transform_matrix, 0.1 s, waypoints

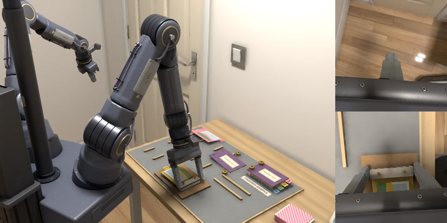R 275 -366 50, -14 -34 -93, -93 37 1, 84. L 569 338 193, 41 12 -90, -20 -96 -21, 0. Base. Camera -619 -853 805, 76 49 -44, 53 -85 -2
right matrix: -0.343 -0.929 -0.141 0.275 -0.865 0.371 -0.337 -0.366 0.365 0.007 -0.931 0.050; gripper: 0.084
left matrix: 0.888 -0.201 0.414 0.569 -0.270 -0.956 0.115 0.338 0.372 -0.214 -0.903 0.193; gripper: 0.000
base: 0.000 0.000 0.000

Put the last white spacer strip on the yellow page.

right matrix: -0.349 -0.926 -0.143 0.275 -0.863 0.378 -0.335 -0.366 0.364 0.007 -0.931 0.048; gripper: 0.075
left matrix: 0.888 -0.199 0.415 0.569 -0.269 -0.956 0.118 0.338 0.373 -0.217 -0.902 0.193
